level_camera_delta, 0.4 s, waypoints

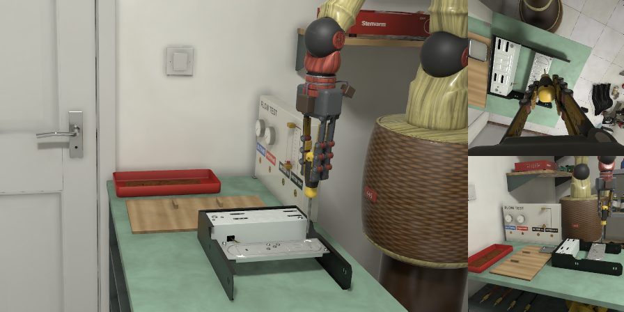R 191 368 1225, 1 100 -1, 59 -1 -81, 31. Camera 620, 1 27 96, 100 -5 0

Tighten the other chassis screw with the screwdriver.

R443497499500397501491
